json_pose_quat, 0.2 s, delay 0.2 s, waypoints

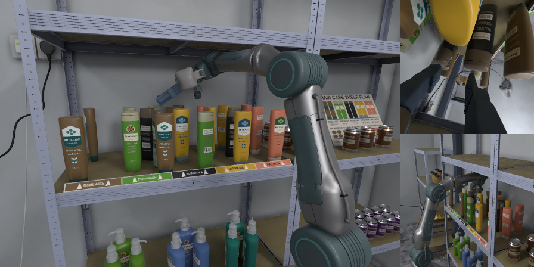R 553 307 1269, 10 81 -58, -99 12 -1, 53. Base. Camera -295 408 1333, 93 -28 -22, -29 -96 1
{"arm": {"position": [0.553, 0.307, 1.269], "rotation": [0.347, -0.589, 0.664, 0.304], "gripper": 0.053}, "base": [0.000, 0.000, 0.000]}

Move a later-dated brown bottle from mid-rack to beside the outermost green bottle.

{"arm": {"position": [0.609, 0.235, 1.267], "rotation": [0.366, -0.535, 0.710, 0.275]}, "base": [-0.001, 0.000, 0.000]}
